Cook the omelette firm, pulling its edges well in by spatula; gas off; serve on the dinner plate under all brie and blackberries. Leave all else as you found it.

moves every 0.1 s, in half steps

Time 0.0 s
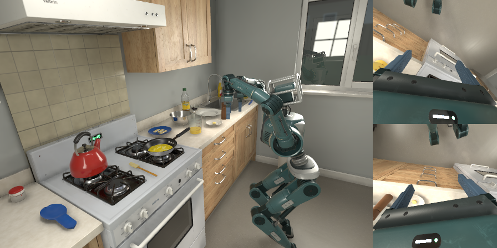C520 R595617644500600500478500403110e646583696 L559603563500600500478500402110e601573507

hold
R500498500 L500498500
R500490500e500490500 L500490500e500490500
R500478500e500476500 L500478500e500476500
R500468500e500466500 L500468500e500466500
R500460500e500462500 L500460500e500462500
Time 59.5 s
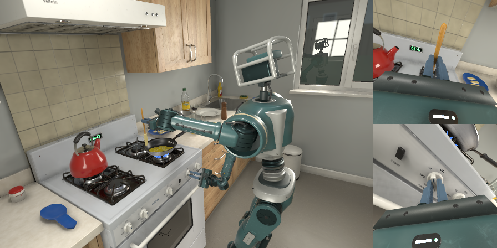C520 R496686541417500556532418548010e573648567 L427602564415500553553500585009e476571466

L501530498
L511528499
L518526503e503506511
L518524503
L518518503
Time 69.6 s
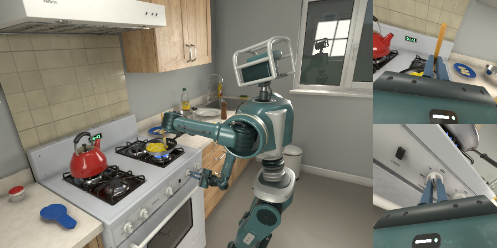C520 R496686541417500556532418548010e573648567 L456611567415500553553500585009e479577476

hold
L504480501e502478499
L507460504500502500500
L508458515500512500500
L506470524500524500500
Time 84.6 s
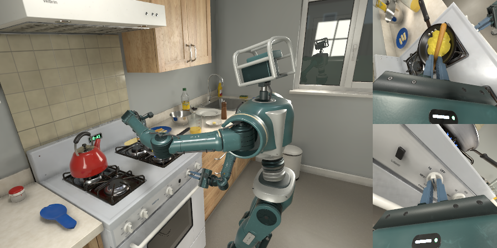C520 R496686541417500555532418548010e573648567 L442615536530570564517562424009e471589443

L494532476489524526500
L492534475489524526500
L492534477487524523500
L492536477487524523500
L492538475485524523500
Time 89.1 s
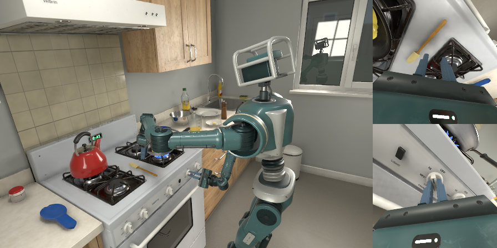C520 R496686541417500555532418548010e573648567 L434637511478598501487498401032e471583440

L499486473509466511500
L500486471510464509500
L499486466510464509500e504492464
L500486465510464509500e506488462
L502488463512464508500
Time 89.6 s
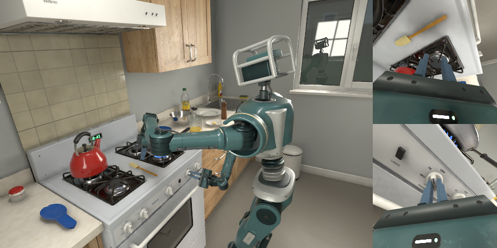C520 R496686541417500555532418548011e573648567 L434633503469595501520508402032e473581430

L502488463512464508500
L499486460512466508500
L502488457510466507500
L502488457510464507500
L501488459512464508500
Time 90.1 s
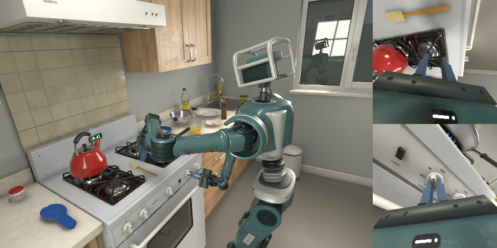C520 R496686541417500555532418548010e573648568 L435630493462593501547520414032e475581419

L502490457513466506500
L500490454513466506500
L501490452513466506500
L503490453513466506500
L503490453515464506500
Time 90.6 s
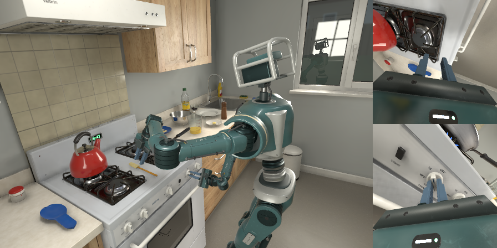C520 R496686541417500555532418548010e573648568 L435627481456590499570533437032e480582408

L501492452515464506500
L501492451513466506500
L503492451513466506500
L503492451515466506500
L501492451515466506500
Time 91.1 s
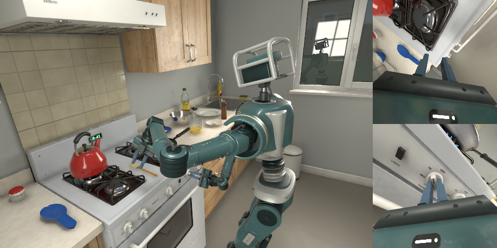C520 R496686541417500555532418548010e573648568 L436625466452587496584545472032e486583398

L502492449513466506500
L503492453513468506500
L502496471508480502500
L501498490
L500500500500500500500
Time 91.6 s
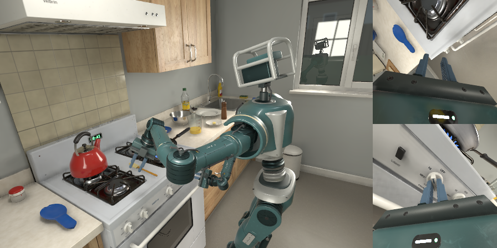C520 R496686541417500555532418548010e573648568 L437623457450586492587550495032e491584392

hold
L499500496500498500500
L500496479505486504500
L501492459511472505500
L504492449515466506500
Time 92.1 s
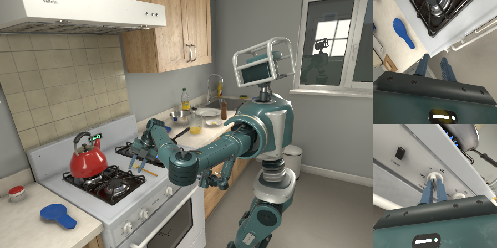C520 R496686541417500555532418548010e573648568 L437622452449585491585552506032e493585389

L502494449515466506500
L502494449515466506500
L504492449515466506500
L504492449515464506500
L502492449513466506500
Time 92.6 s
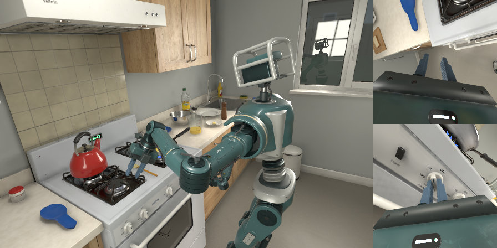C520 R496686541417500555532418548010e573648568 L438620440448584487576553537032e502586381

L502494449512466508500
L502494447512464508500
L502492449514466508500
L502492449514466508500
L503494451512466508500
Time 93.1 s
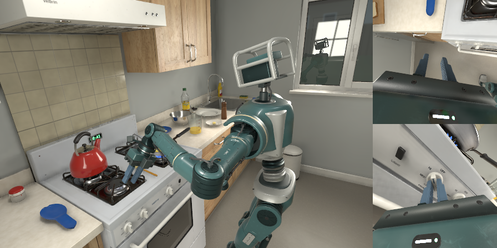C520 R496686541417500555532418548010e573648568 L438618424447582480552550569032e510586376

L503494451512466508500
L501494451512466508500
L501494451512464508500
L503494451512466510500
L503494451512466510500
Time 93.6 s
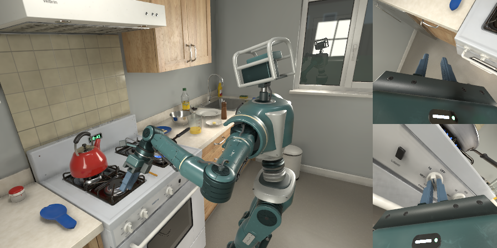C520 R496686541417500555532418548010e573648568 L439617411449581472523544587032e517587372

L503494451512466510500
L501494452512464510500
Re500498500 L501494452509464511500e514510494
L503494453509466511500
L502494455511466511500
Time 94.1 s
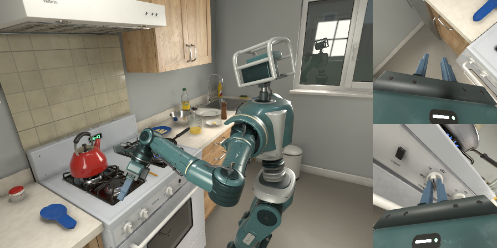C520 R496686541417500555532418548010e573648568 L440615398451580464489535593032e521588370

L503494453511464511500
L502494455509466511500
L502494457507466512500
L502494457507466512500
L502494457509464513500
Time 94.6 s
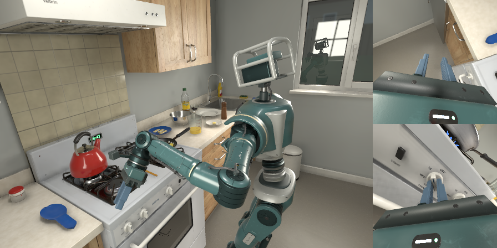C520 R496686541417500555532418548010e573648568 L440614386456578456455523586032e524588369

L502496457509464513500
L501496459506466514500e502506501
L503494459506466514500e502508501
L503494461506466514500e500502500
L500494463504466514500e500502500
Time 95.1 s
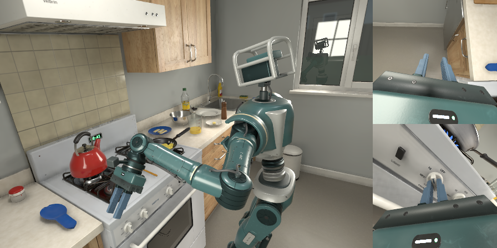C520 R496686541417500555532418548010e573648567 L441612374462576448427510568032e525589369

L500494463504468514500
L500496469504472514500
L502498478502480509500
L501498488501490504500
hold
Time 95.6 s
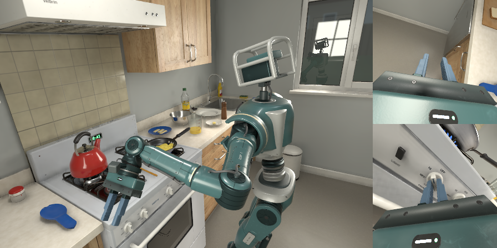C520 R496686541417500555532418548010e573648567 L441612367467575442414501551032e525590369

hold
L499500502500500500500
hold
hold
hold
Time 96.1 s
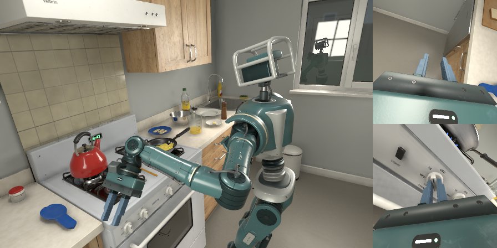C520 R496686541417500555532418548010e573648567 L441611367467575442413500550032e525590369

hold
hold
hold
hold
hold
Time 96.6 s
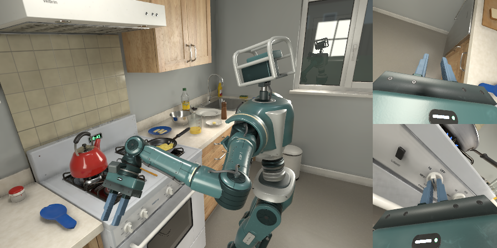C520 R496686541417500555532418548010e573648567 L441611367467575442413500550032e525590369

hold
hold
hold
hold
hold
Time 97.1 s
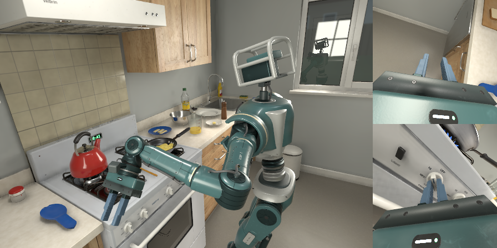C520 R496686541417500555532418548010e573648567 L441611367467575442413500550032e525590369

hold
hold
hold
hold
hold
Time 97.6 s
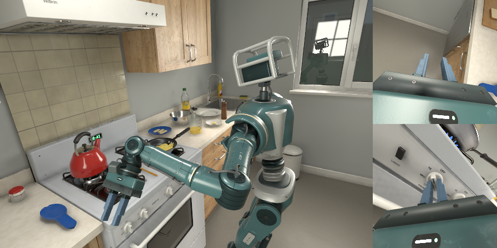C520 R496686541417500555532418548010e573648567 L441611367467575442413500550032e525590369

hold
hold
hold
hold
hold
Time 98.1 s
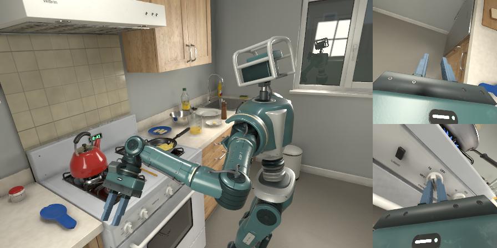C520 R496686541417500555532418548010e573648567 L441611367467575442413500550032e525590369

hold
hold
hold
R500500500469500520500
R500500500439500541500
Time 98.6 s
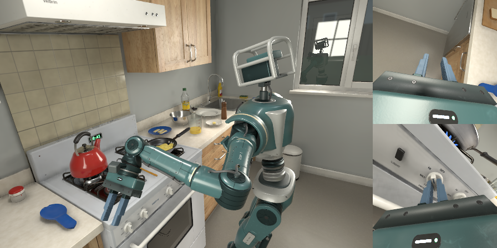C520 R496686541417500555536425555010e574648567 L441611367467575442413500550032e525590369

R500500500428500548500
R500500500428500548500
R500500500426500550500
R501500502431500547500e514508496
R501498502458500530500
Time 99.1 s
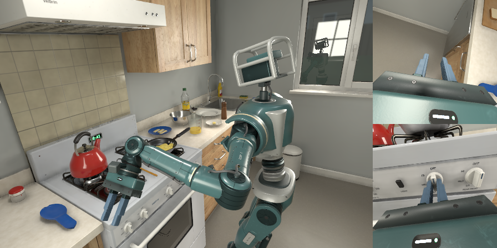C520 R495686541417500555555495583010e579652566 L441611367467575442413500550032e525590369

hold
hold
hold
R502498501497500503523
R507498498499500502500
R517500490
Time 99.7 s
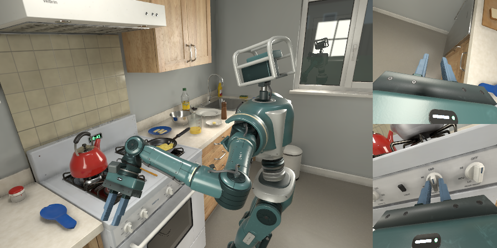C520 R496686541417499556556502583024e579652566 L441611367467575442413500550032e525590369

R529502485501500498500
R549504497496502493500
R567508515490504485500
R577512538485504479500
R580514556482504476500
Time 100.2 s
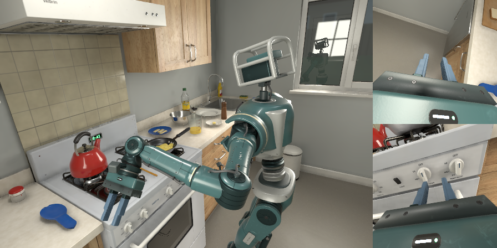C520 R511688543419512557557501582034e589652573 L441611367467575442413500550032e525590369

R578516563480506474500e561476571
R575518565480506474500e559468571
R575518567483504479500e565462566
R577518567486502482500e568458561
R580518562489500487500e568454554
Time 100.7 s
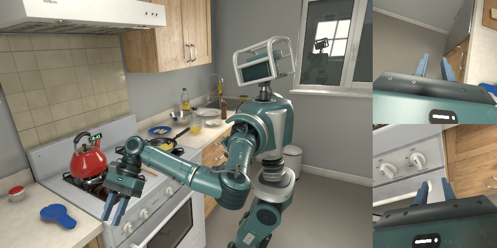C520 R532693561426539555560501580034e607643591 L441611367467575442413500550032e525590369

R582516556493500490500
R583512550495498495500
R588510548497498497500
R590508542500498500500
R594506537502496501500
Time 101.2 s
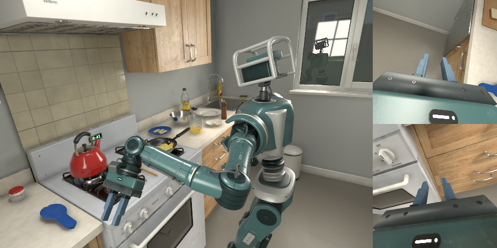C520 R555696575428545552559502580034e626630601 L441611367467575442413500550032e525590369

R595504533503496503500
R591502530503498503500
R576502525503498503500e533466507
R557500518501498502500e519474505
R531500509
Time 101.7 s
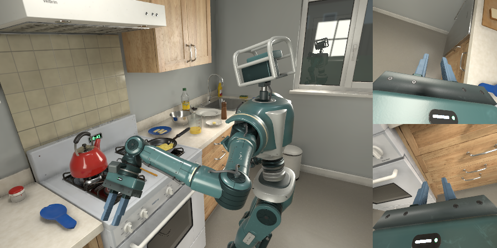C520 R577696582425542551557502582034e638620604 L441611367467575442413500550032e525590369

hold
R500500500
hold
hold
B500499500
B501498500
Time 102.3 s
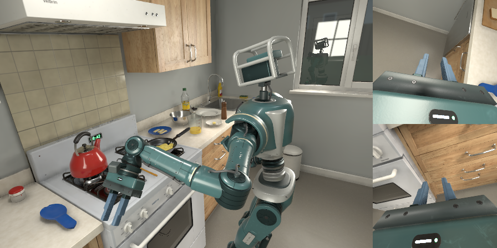C520 R578696582425542551557502582034e638619604 L441612367467575442413500550032e525589369

B501496499
B501494499
B502492499
B503491498
B503490498
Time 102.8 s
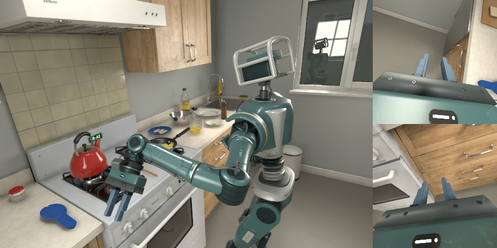C520 R580696586425542551557502582034e640619607 L441611372466575443414500551032e525589373

L500500500 B503488498
B504486497
B504484497
B504483497
B505482497
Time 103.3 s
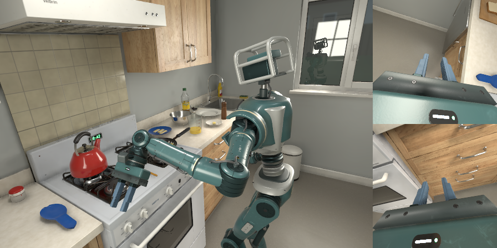C520 R584696594426542552558502581034e643619614 L443611382466575443414500552032e527590381

B505480496
B506478496
B506477496
B506476496
B507475495
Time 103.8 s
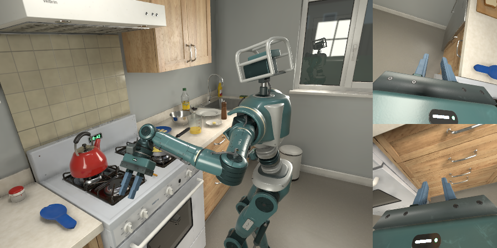C520 R589696607427542553559502580034e649619625 L445611396465575443415500553032e529590394

B507473495
B507472495
B508471495
B508470494
B508469494
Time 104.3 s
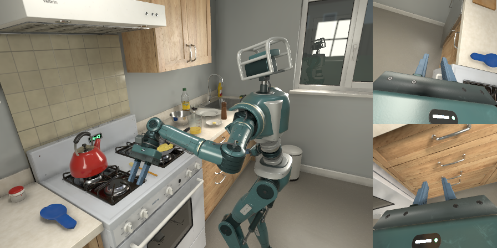C520 R597696622428542555561502579034e657619639 L448612415464575444416500555032e532590411

B509467494
B509466494
B509466494
B509465493
B509464493
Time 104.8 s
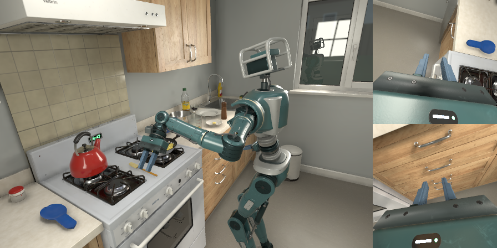C520 R606696640429542556563502578034e666619656 L453612437462575445418500557032e536590430

B510463493
B510462493
B510462493
B510461493
B510460493
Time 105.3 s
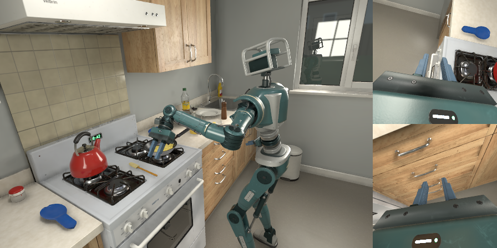C520 R617696661431542558565502576034e678619674 L458612461461575446419500559032e541590452

B510460493
B511461493
B511460492
B511459492
B511458492
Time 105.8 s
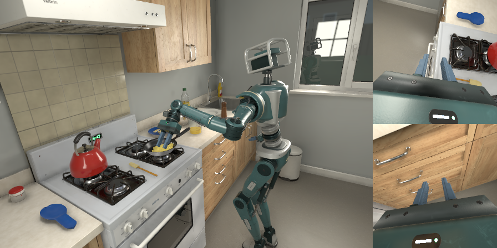C520 R629696682432542560567502574034e690619693 L465611487459575447421500561032e547590475

B511458493
B510459493
B510459492
B511459492
B511459493
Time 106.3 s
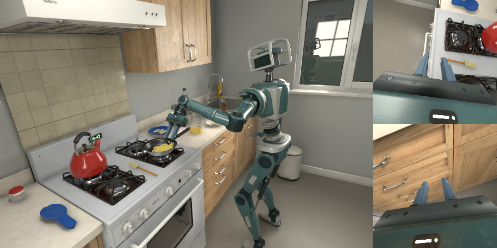C520 R642696702434542562569502572034e703619712 L472611512458575448423500563032e555590499

B511460493
B510460492
B510460492
B510461493
B510461493
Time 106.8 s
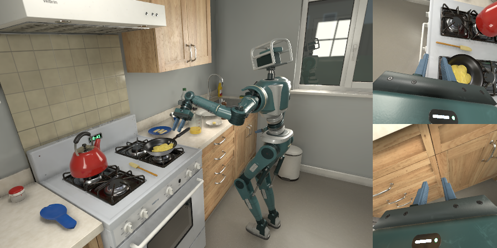C520 R656696722436542564571502570034e717619731 L480611537456574450424500565032e562590521

B510462493
B510462493
B510463493
B510464493
B509465494
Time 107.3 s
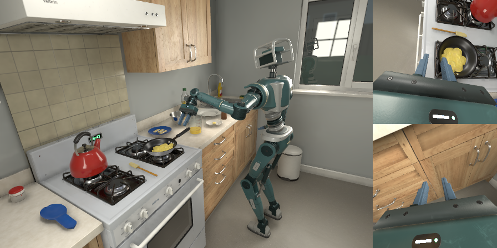C520 R668696741437542566573502568034e730619747 L488611560455575451426500567032e570590542

B509465494
B509466494
B509467494
B508468494
B508470494
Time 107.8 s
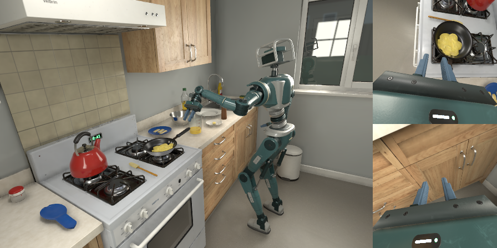C520 R680696756439542567575502567034e742619762 L496611580454575452428500569032e577590560

B508471495
B507472495
B507473495
B507474495
B506476496
